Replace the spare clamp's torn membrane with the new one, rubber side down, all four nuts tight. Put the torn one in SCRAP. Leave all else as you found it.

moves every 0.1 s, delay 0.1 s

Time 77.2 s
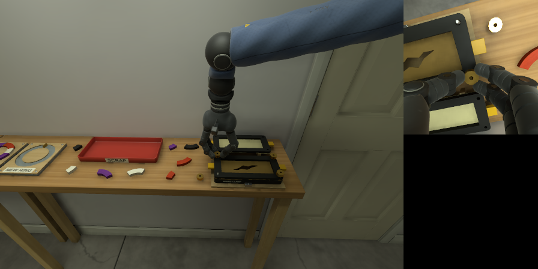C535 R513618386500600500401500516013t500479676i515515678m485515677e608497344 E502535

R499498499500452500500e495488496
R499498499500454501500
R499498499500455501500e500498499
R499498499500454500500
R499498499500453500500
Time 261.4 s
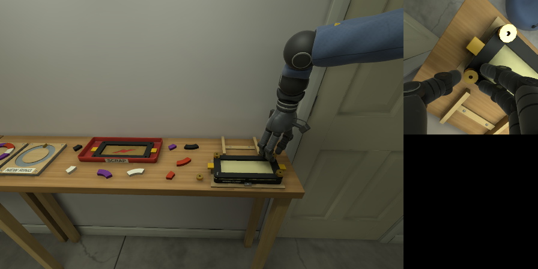C535 R564617385500600500427500432028t500473676i515524678m485524678e645497318 E502535

R499499499500451500500
R499498499500451500500
R498498500501452500500e497493498
R499498499501451501500
R499498498501451500500e495492498
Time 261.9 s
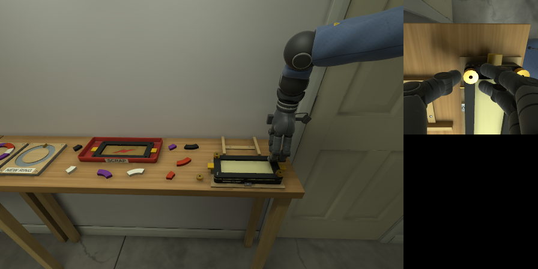C535 R564617385500600500518500402029t500473676i515525678m485524678e643492317 E502535

R499499499500451500500
R498498499500451500500e494491499
R499499499500452500500
R499499499501452500500e496492498
R499499499501451501500
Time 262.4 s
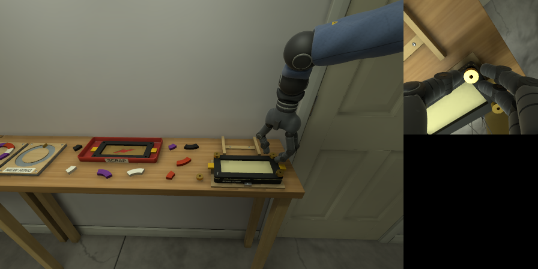C535 R564617385500600500584500446029t500473676i515525678m485524678e640487317 E502535

R498498499501451501500e495492498
R499498498500451500500
R499498499500451500500
R499499499501451500500e494491498
R499499499501454501500
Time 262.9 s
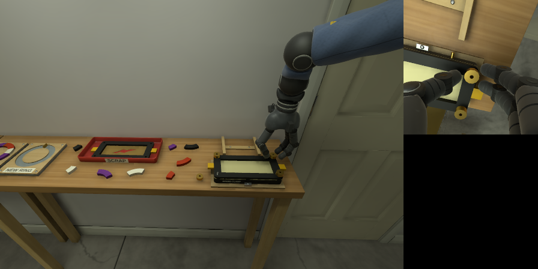C535 R564617385500600500594500533029t500473676i515525678m485524678e636481315 E502535

R499498498500470500500
R499498499500488500500
hold
hold
R500499499t500502500i500498500m500497500
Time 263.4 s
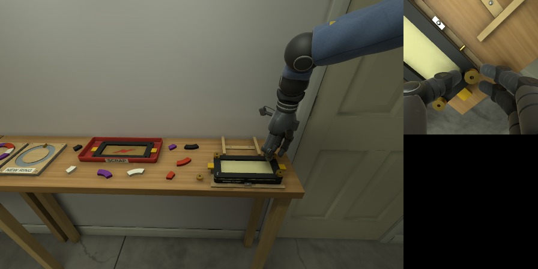C535 R564617385500600500576500565029t500473676i515525678m485524678e635480315 E502535

R500499499500501500500t500504500i500496500m500496500e506509503
Rm500496500e506510503
Rt500504500i500496500m500496500
R499499499t500504500i500496500m500496500
Rt500504500m500496500
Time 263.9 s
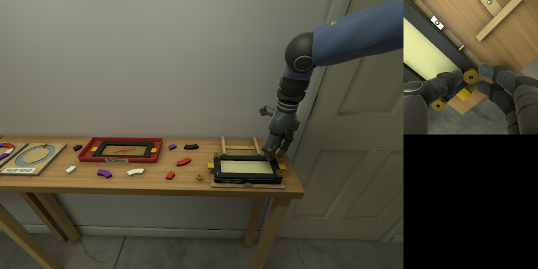C535 R565617385500600500577500564020t500478676i515520678m485520678e636482315 E502535

Rt500499500i500496500m500496500
Rt500498500i500496500m500496500
Rm500496500
R499499499500503500500i500496500m500495500
R499499499500520499500i500496500m500501500
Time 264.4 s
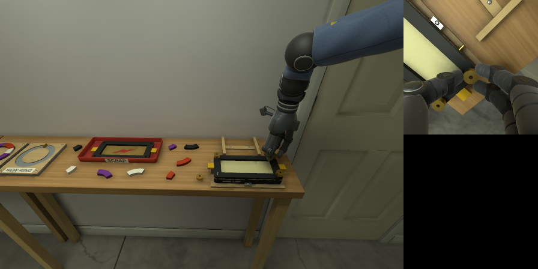C535 R565617385499600500578500563016t500477677i515515678m485514678e637482315 E502535

R499499499500538499500t500504499i500499499m500498499
R498499499500547500500t500510497i500495498m500493497e508512503
R499499499500549500500t500515494i500491496m500488495
R499498499500549500500t500515494i500490496m500488495
R499498499499549500500i500490496m500488495e507512503
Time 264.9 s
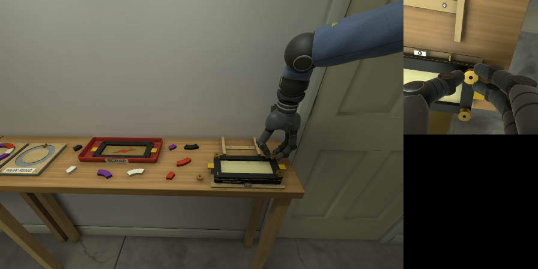C535 R565617385500600500599500487012t500479676i515513677m485513678e640488316 E502535

R499498500499549499500
R499498500500549499500
R500498499500549499500e507511501
R500498499500549500500
R500498499500549500500e506510501
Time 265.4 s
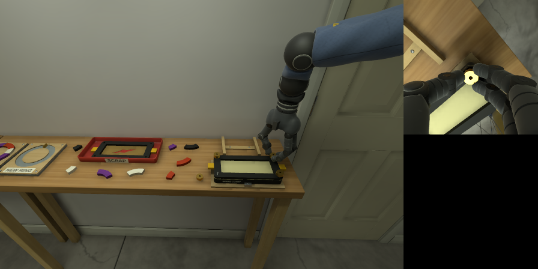C535 R565617385500600500550500414011t500479676i515513677m485513677e643493318 E502535

R500498499500549500500
R500498499499549499500
R500498499499549499500e504510503
R500498499500549499500
R500497499500549499500e506509501
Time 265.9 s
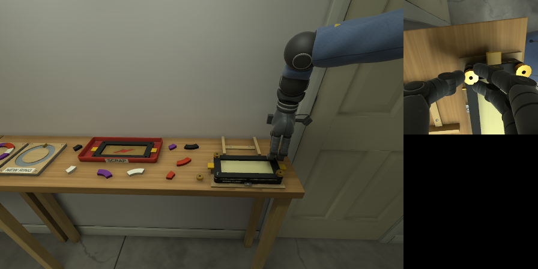C535 R565617385500600500463500407011t500479676i515513677m485513678e646497318 E502535

R500498499500549500500
R500498499500549500500e505509501
R500497499500549499500
R500498499499549499500
R499498499499549500500e505509501
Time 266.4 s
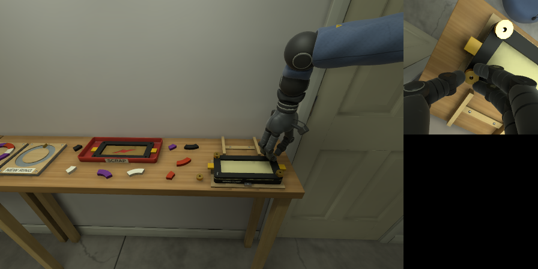C535 R565617385500600500404500472011t500480676i515513677m485514678e648502320 E502535

R500497499500549500500
R500497499500549499500e504508501
R499498499500549499500
R499498499500549499500e503507501
R500497499500549500500
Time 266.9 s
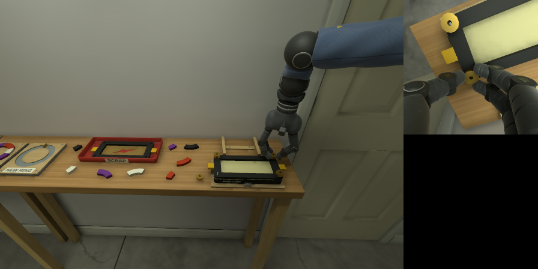C535 R565617385500600500419500559011t500480676i515514677m485514678e649506320 E502535

R499497499500549500500e503508501
R499498499499549500500
R499497500499549500500e502507502
R500497500500544499500
R500497499500527499500
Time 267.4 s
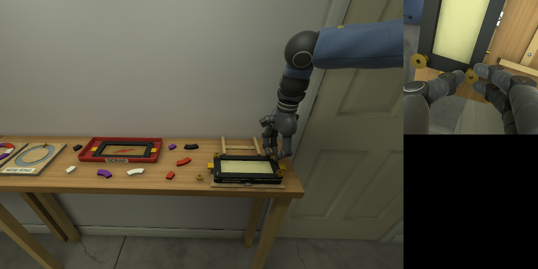C535 R565617385500600500494500600011t500480676i515513677m485513678e650509321 E502535

hold
hold
Rt500513495
Rt500506498i500495498m500494498e500495498
Rt500499500i500501500m500501500e498490497
